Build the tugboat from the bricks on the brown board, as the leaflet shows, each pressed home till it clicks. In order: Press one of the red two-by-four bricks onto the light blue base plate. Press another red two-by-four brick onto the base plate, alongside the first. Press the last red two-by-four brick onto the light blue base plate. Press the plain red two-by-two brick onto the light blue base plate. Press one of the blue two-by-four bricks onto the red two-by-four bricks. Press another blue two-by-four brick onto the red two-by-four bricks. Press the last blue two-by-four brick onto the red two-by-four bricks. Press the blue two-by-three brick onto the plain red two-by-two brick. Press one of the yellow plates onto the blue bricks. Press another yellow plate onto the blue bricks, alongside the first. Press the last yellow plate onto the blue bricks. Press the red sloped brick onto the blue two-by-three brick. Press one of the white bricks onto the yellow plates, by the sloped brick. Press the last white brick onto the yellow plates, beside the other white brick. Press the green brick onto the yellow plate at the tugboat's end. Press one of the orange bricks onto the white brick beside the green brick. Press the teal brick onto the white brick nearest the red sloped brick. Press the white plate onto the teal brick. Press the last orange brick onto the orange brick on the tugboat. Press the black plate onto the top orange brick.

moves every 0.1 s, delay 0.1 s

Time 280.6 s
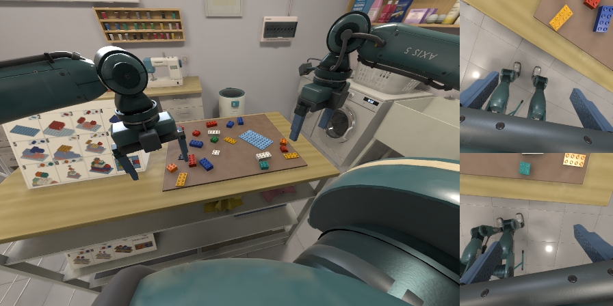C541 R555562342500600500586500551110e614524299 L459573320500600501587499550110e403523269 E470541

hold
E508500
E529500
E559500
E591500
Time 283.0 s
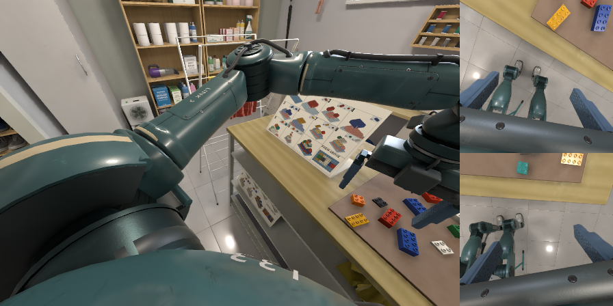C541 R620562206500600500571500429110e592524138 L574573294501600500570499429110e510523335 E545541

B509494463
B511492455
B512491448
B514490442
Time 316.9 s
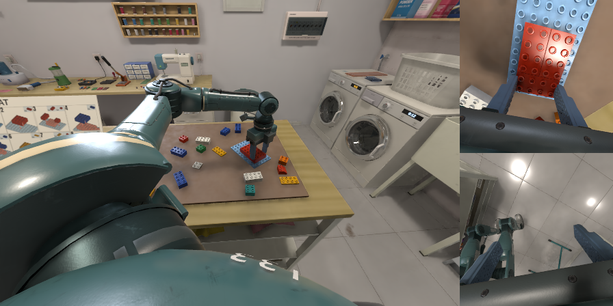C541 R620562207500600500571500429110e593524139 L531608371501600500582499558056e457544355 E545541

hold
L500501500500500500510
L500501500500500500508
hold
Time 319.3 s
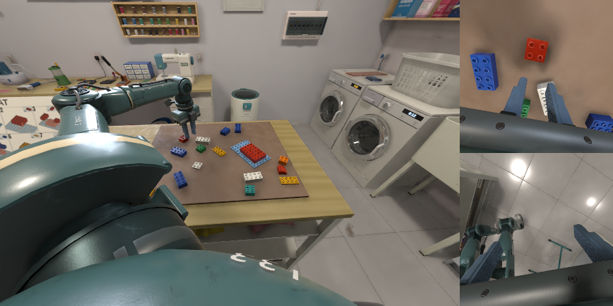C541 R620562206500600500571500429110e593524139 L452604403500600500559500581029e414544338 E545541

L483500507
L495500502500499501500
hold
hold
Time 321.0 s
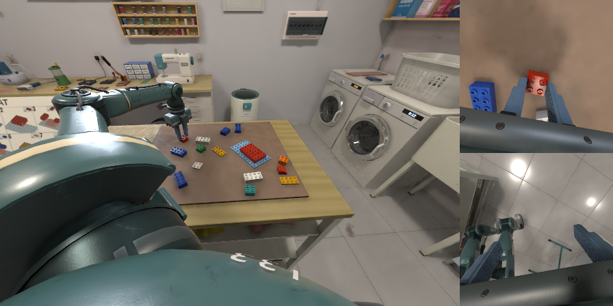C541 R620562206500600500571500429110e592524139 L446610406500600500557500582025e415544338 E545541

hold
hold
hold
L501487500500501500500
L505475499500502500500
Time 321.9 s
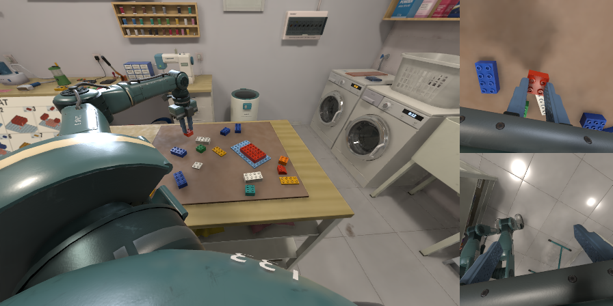C541 R620562206500600500571500429110e592524139 L459599403500600500564500577024e417543340 E545541

Re500498501 L551502490500507500500e520496513
L551502490500507499500e522497514
L551501490500507499500e525498514
L552501490500507500500
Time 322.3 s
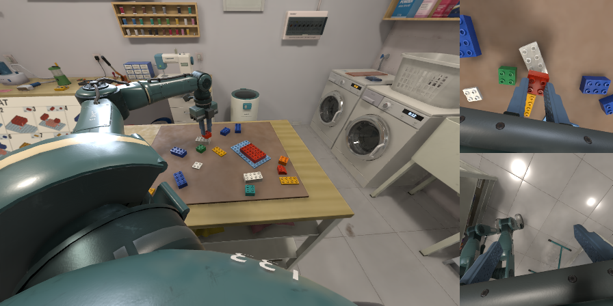C541 R620562207500600500571500429110e592524139 L481599398500600500572500570024e427542346 E545541

L552502491500507500500
L551502490500507500500
L550502490500506500500
L549501491500506499500
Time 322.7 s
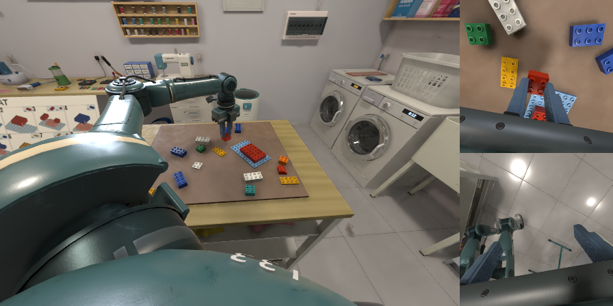C541 R620562206500600500571500429110e592524139 L503600394499600500578500562024e441542351 E545541

L541501492500505499500
L530501494500504500500
L516501497
L506500499
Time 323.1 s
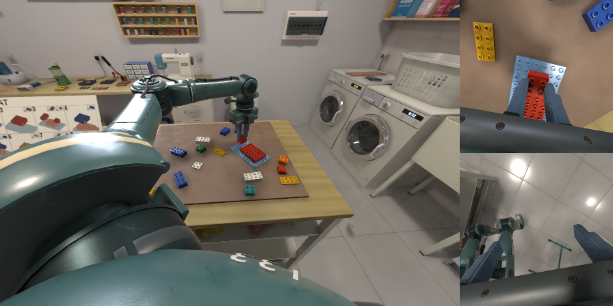C541 R620562206500600500571500429110e592524139 L517600391500600500582500558024e451542354 E545541

hold
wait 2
L499504500e500499500
L499509500499500499500e500500500
L500512500
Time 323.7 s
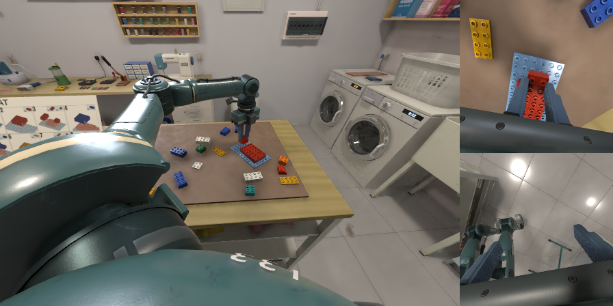C541 R620562206500600500571500429110e592524139 L517602391500600500582500558024e451542354 E545541

L501511499
L501509499
L501507499
L500506499
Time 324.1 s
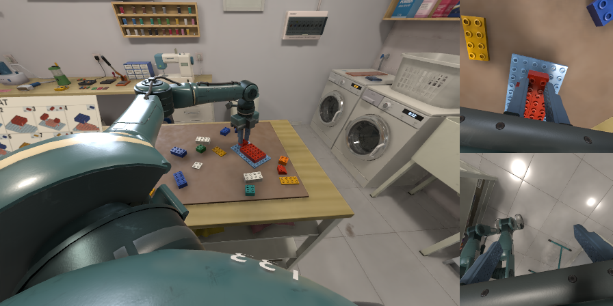C541 R620562207500600500571500429110e592524139 L517606390501600499582500558024e451544354 E545541

L500505500
hold
hold
hold
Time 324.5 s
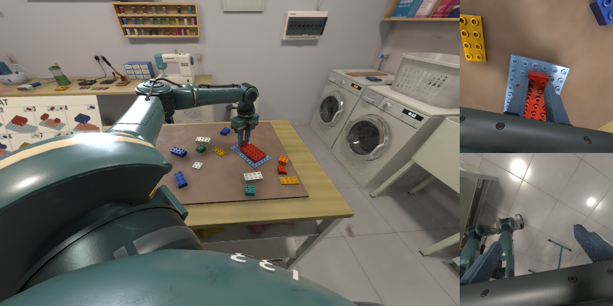C541 R620562207500600500571500429110e592524139 L517607390501600499582500558024e452544354 E545541

L500506500
L500511500
L500514500
L499516500
hold
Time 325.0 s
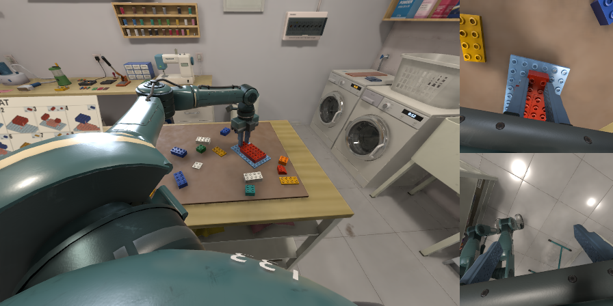C541 R620562207500600500571500429110e593524139 L518608391501600500582499558025e452545355 E545541

L499515500
L499509500
L499502500
L499501500
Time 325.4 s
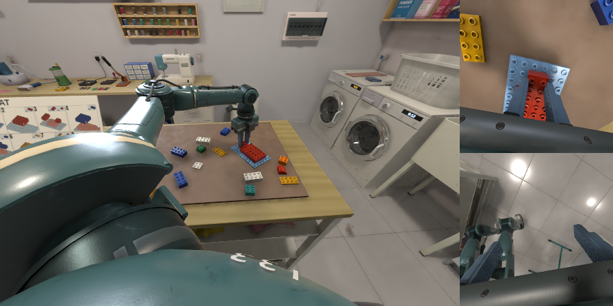C541 R620562207500600500571500429110e592524139 L517608391501600500582499558024e451545354 E545541

L500500500
hold
hold
L500501500500500500510
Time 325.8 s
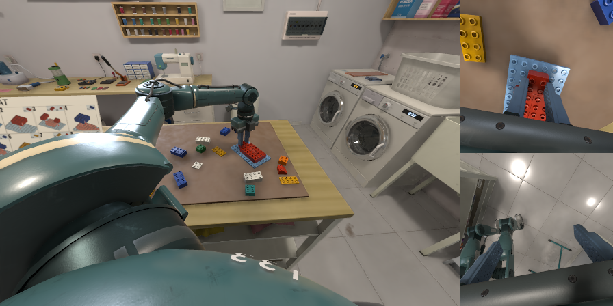C541 R620562207500600500571500429110e592524139 L517608390501600499582500558024e451545354 E545541

L500501500500500500508
hold
hold
L500498501
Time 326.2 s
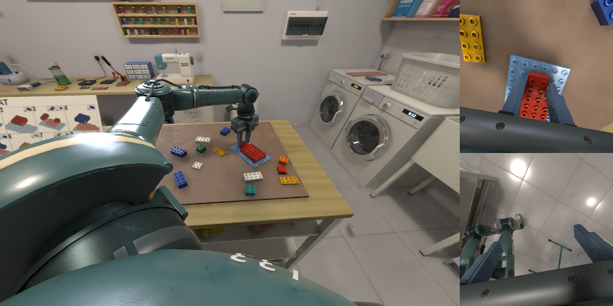C541 R620562206500600500571500429110e592524139 L517608390501600500582500558032e451545354 E545541

L499488503501504501500
L499480508503508502500
L497483520504513502500
L495493531505516503511
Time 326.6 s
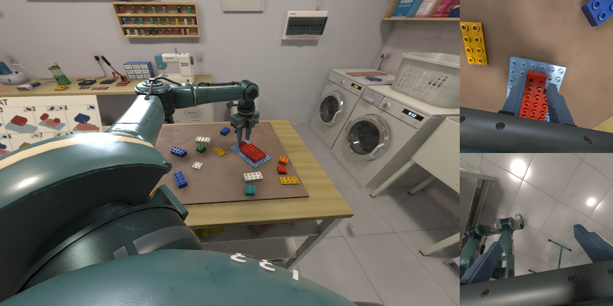C541 R620562207500600500571500429110e592524139 L517603393499600502586499551032e453543354 E545541

L494500536506517503500e515496502
L495502537506517502500
L495501537506516502500
L495503537506517502500
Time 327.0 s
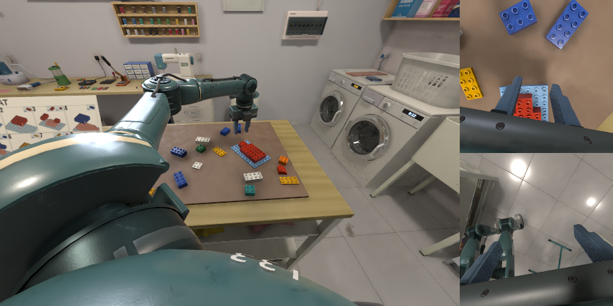C541 R620562206500600500571500429110e592524139 L515602408497599511596500528043e459542355 E545541

L496503538507517501500
L496502537507517501500
L497502533506515500500
L498502528505511500500
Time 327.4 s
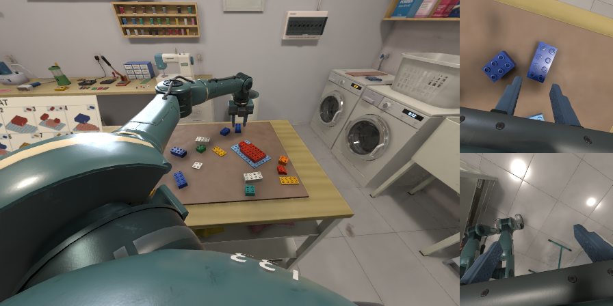C541 R620562206500600500571500429110e592524139 L513603424499598521600500503043e467545355 E545541

L498501517503506500500
hold
hold
hold
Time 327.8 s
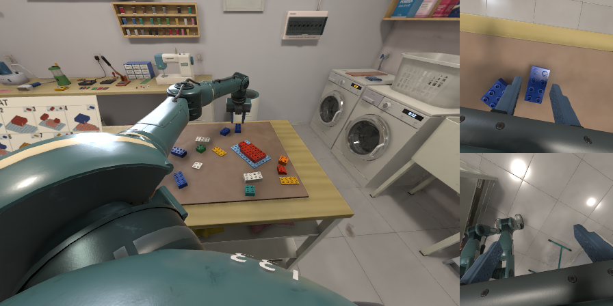C541 R620562207500600500571500429110e592524139 L513604430501597524600500496043e470545354 E545541

L502505498500501500500
L503511496
L502517497500501500500
L501518499
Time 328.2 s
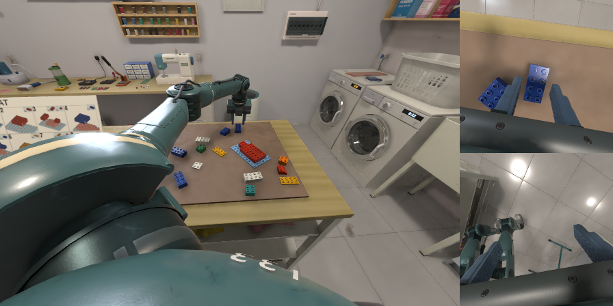C541 R620562206500600500571500429110e592524139 L513607429501597524600500495043e470547354 E545541

L500514499
L500508500
hold
hold
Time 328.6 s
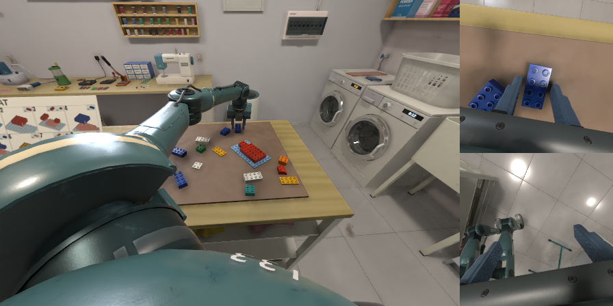C541 R620562207500600500571500429110e592524139 L513612429501597524600500494043e470549354 E545541

hold
L500500500500500500460
L500500500500500500460
L500500500500500500460
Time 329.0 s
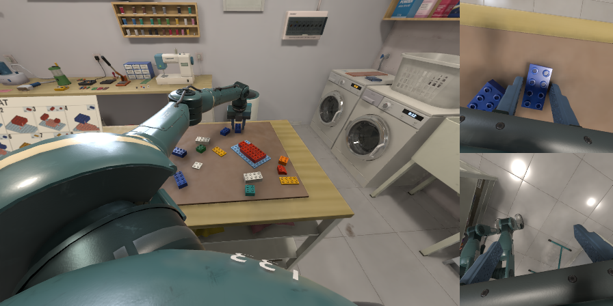C541 R620562206500600500571500429110e592524139 L513612429502597524600500494032e470549354 E545541

hold
hold
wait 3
L500488499500498500500
L502476496500495500500
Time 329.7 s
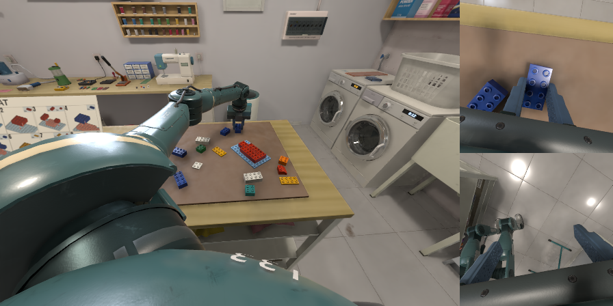C541 R620562206500600500571500429110e592524139 L513612429501597524600500495030e470549354 E545541

L506472484500491500500e485481502
L511476470500487500500
L514486459500485500500
L516494455500484500500
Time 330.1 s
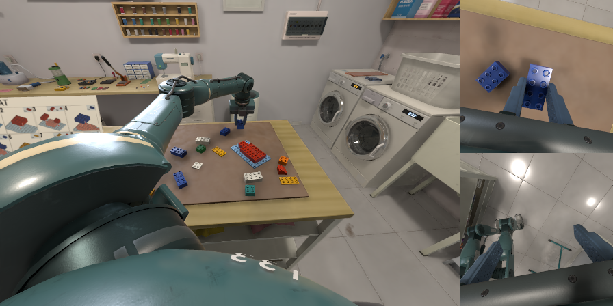C541 R620562206500600500571500429110e592524139 L517601420498597524600500510030e462542355 E545541

L517499453499484500500
L518499453499484500500
L518498453500484501500e504494500
L518498453500484500500
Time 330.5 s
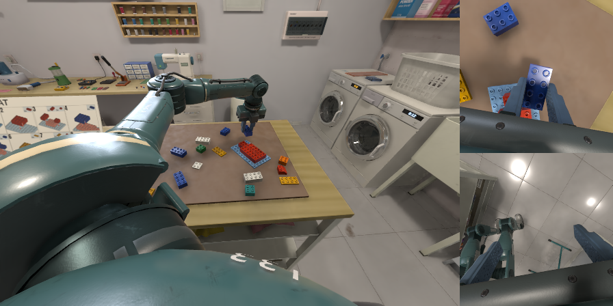C541 R620562206500600500571500429110e592524139 L524600400492597523595500533030e460540355 E545541

L518498453499484500500
L517500456499485500500
L513506466500488500500
L508511478500492500500
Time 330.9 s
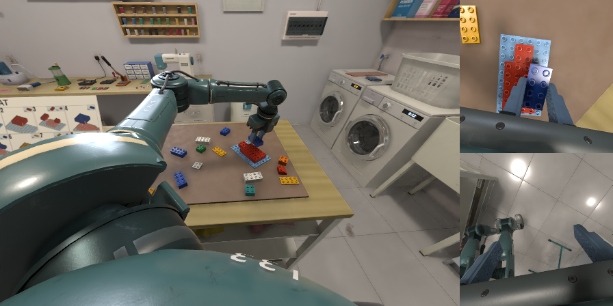C541 R620562206500600500571500429110e592524139 L531600380487597521585500553030e464540355 E545541

L503509490500496500500
hold
hold
hold
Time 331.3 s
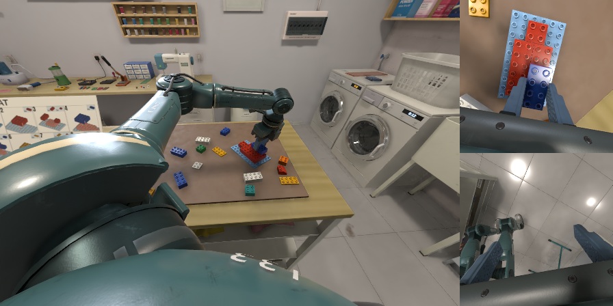C541 R620562207500600500571500429110e592524139 L532602376486597520582500557030e465541355 E545541

L500503501499500499500
L500506500
L500508500
L500507500
hold
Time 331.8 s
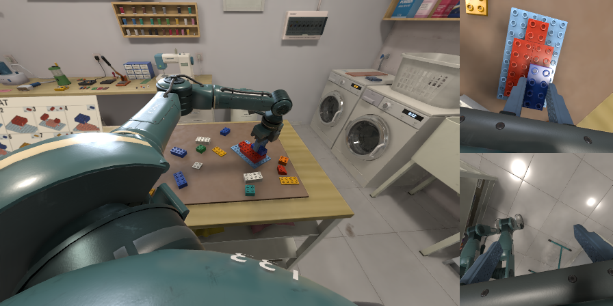C541 R620562206500600500571500429110e592524139 L532605376487597519582500557030e465542355 E545541

hold
hold
L500507501e501500500
L499511501e501502500
L499515501e500504499
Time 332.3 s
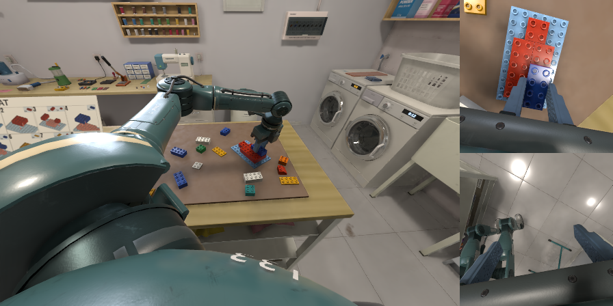C541 R620563207500600500571500429110e593524139 L532605377487597520582499557030e465542355 E545541

L499519502e500506500
hold
hold
L499509501
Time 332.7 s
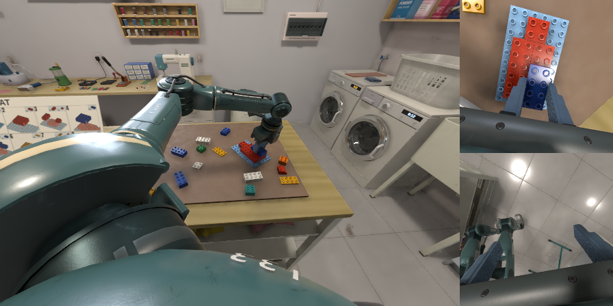C541 R620562207500600500571500429110e593524140 L532606377487597520582499557030e466542356 E545541

L500503500
L500501500499500500500
hold
hold
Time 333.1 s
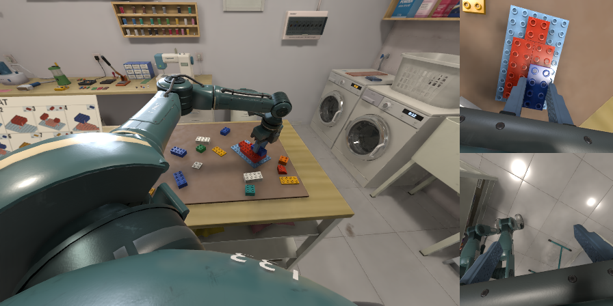C541 R620562207500600500571500429110e592524139 L532606377487597520582499557030e465542355 E545541

hold
L500501500499500500510
L500501500499500500509
hold
hold
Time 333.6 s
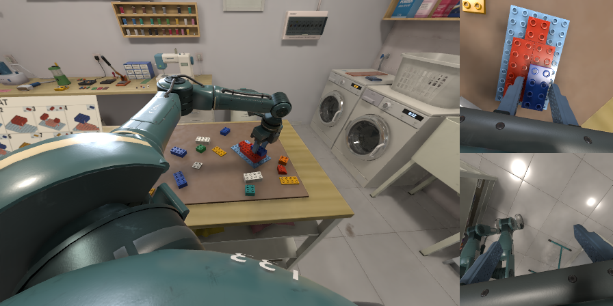C541 R620562206500600500571500429110e592524139 L532606376487597519582500557039e465542355 E545541

L500498500
L500488500500503500500
L498478499499506499500
L491475496498511499500
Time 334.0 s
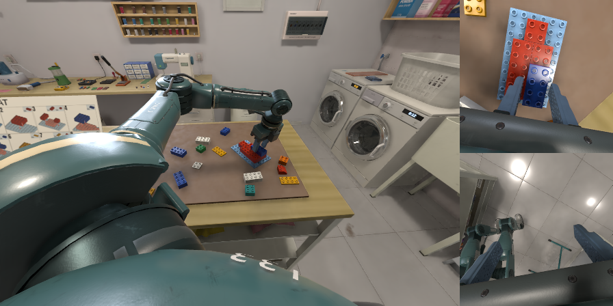C541 R620562206500600500571500429110e592524139 L532601376488597519584499553039e463540355 E545541

L483480492498515499522
L476490489498518499500
L472499487497518499500
L471503486497518499500
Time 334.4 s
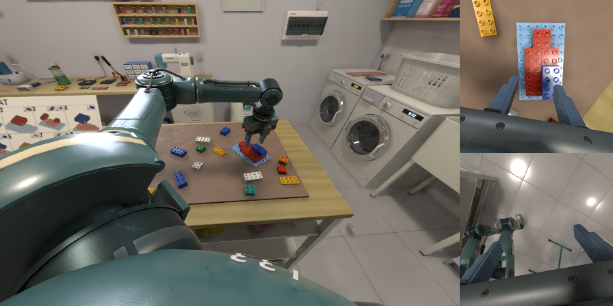C541 R620562206500600500571500429110e592524139 L522596372495598519595499531061e450539353 E545541

L471504486497518499500e463499491
L470504486497518500500e466501490
L470504486497518500500e467504488
L470505486496518500500e467503486
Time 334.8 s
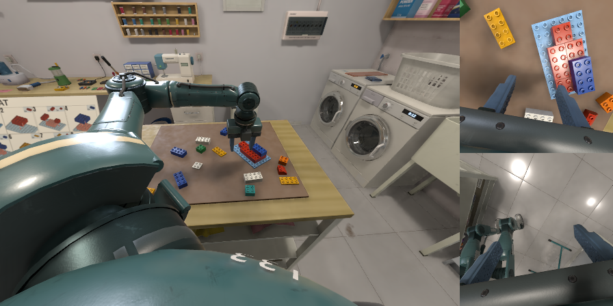C541 R620562207500600500571500429110e592524139 L509598366500599516600499504061e434540349 E545541

L471504486496518500500e468504485
L471503486497518501500
L470504486497518501500
L470504486497518501500
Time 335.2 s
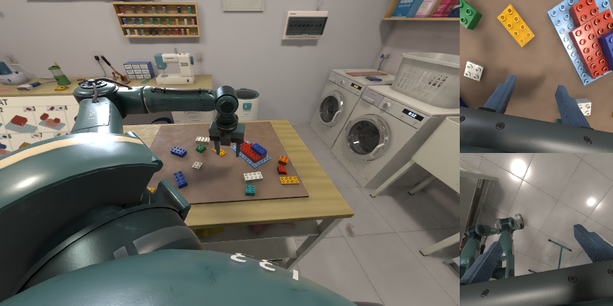C541 R620562206500600500571500429110e592524139 L496599360503599511597500477061e420542342 E545541

L470504486497518501500
L470503486497518501500
L470503486497518501500
L470504486498518501500
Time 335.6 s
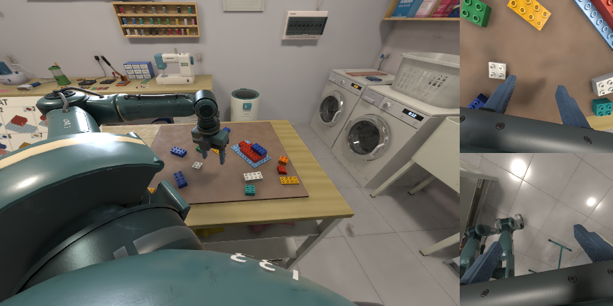C541 R620562206500600500571500429110e592524139 L483601355504600506588500452061e408544332 E545541

L470504486498518501500
L469504486497519502500
L469504486497519502500
L470503486498518502500e481505470
